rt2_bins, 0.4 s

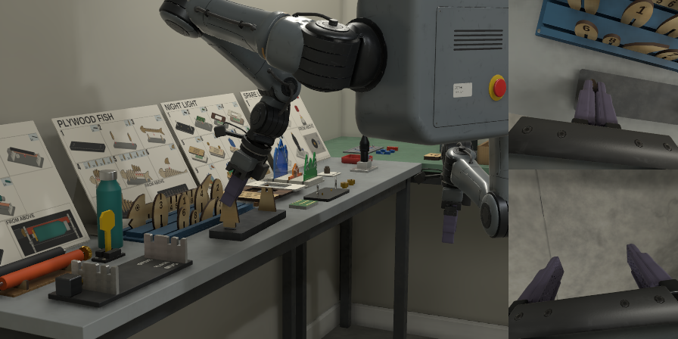R 324 -430 812, 9 -1 -100, 60 -80 6, 94. L 467 154 949, 41 23 -88, 49 -87 0, 6. Base. Camera -1063 1220 1321, 79 -59 -16, -60 -80 -1

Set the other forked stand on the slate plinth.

0 128 128 128 128 128 128 0 128 128 122 128 128 128 255 128 128 128
